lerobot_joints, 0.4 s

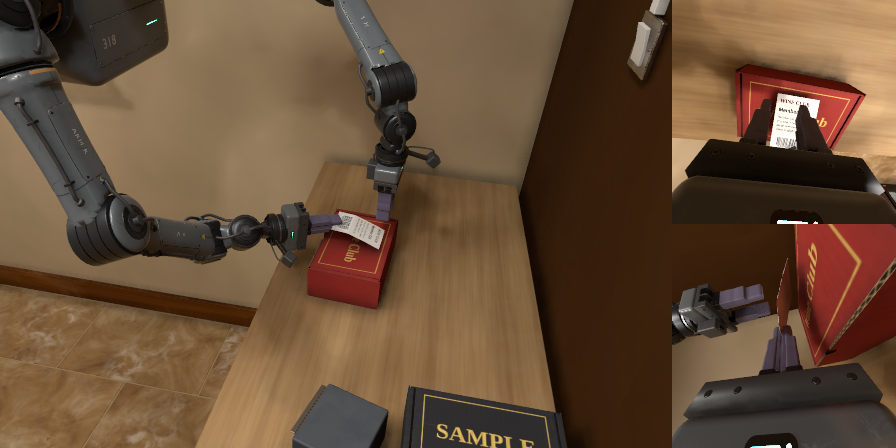R joints 26 12 -99 71 54 -6 -46, 451 102 123, 82 57 -7, -8 0 -100, 0. L joints 89 14 -126 71 -55 11 -30, 555 135 156, 0 0 -100, -1 -100 0, 36. Torso joints 593. Base. Camera 662 -858 797, -18 80 -57, 97 24 4
{"right_j1.pos": 25.9, "right_j2.pos": 12.4, "right_j3.pos": -99.4, "right_j4.pos": 71.4, "right_j5.pos": 53.9, "right_j6.pos": -5.9, "right_j7.pos": -46.1, "right_grip.pos": 0, "left_j1.pos": 89.5, "left_j2.pos": 13.6, "left_j3.pos": -126.0, "left_j4.pos": 70.6, "left_j5.pos": -55.3, "left_j6.pos": 10.9, "left_j7.pos": -30.1, "left_grip.pos": 39, "t1.pos": 593.1, "forward.pos": 0.0, "left.pos": 0.0, "turn_left.pos": 0.0}

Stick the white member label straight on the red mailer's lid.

{"right_j1.pos": 25.1, "right_j2.pos": 12.0, "right_j3.pos": -97.9, "right_j4.pos": 69.8, "right_j5.pos": 49.7, "right_j6.pos": -7.4, "right_j7.pos": -42.3, "right_grip.pos": 0, "left_j1.pos": 83.6, "left_j2.pos": 8.5, "left_j3.pos": -126.3, "left_j4.pos": 65.2, "left_j5.pos": -53.1, "left_j6.pos": 8.7, "left_j7.pos": -29.0, "left_grip.pos": 39, "t1.pos": 593.2, "forward.pos": 0.0, "left.pos": -0.1, "turn_left.pos": 0.0}
